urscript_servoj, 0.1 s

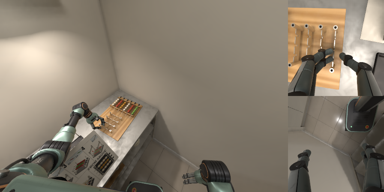R joints -34 6 136 -1 -103 -90, 224 -277 985, -3 -12 -99, -7 99 -12, 126, tips 0 -75 146, 12 74 147, -12 74 147. L joints 22 31 55 48 -89 -38, 489 425 930, -2 -36 -93, -94 32 -10, 15, tips 0 17 146, 12 -16 147, -12 -15 147. Torso joints 915. Base. Head 7 44. Camera 133 12 1680, 71 9 -70, 13 -99 0
servoj([-0.5992, 0.1109, 2.3727, -0.0245, -1.8059, -1.5795]) # right
rq_move(0) # right
set_thumb([0.000, -0.075, 0.146]) # right
set_index([0.012, 0.074, 0.147]) # right
set_middle([-0.012, 0.074, 0.147]) # right
servoj([0.3926, 0.5388, 0.9575, 0.8392, -1.5614, -0.6704]) # left
rq_move(224) # left
set_thumb([0.000, 0.017, 0.146]) # left
set_index([0.012, -0.016, 0.147]) # left
set_middle([-0.012, -0.015, 0.147]) # left
set_torso([0.915])
set_base([0.000, 0.000, 0.0000])
set_head([0.1308, 0.7722])

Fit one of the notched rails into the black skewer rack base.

servoj([-0.5963, 0.1119, 2.3705, -0.0234, -1.8075, -1.5791]) # right
servoj([0.4615, 0.5082, 0.8263, 0.7954, -1.5189, -0.7270]) # left
rq_move(223) # left
set_index([0.012, -0.015, 0.147]) # left
set_base([0.000, 0.000, -0.0001])
